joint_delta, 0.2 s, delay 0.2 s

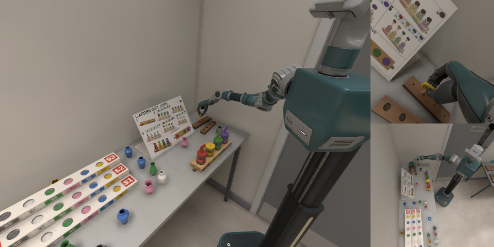R joints -25 47 43 64 69 -42 -26, 288 -723 119, 9 -4 -100, 85 -52 10, 2, tips 15 39 124, 23 57 125, 6 56 125, -10 41 57, -21 41 52. Torso joints 913. Base. Camera 511 478 780, -7 -85 -53, -100 6 3

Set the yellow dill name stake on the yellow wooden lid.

R474493526525635410281498t501519492i498491496m499490495r499501499l500501499 B500500500
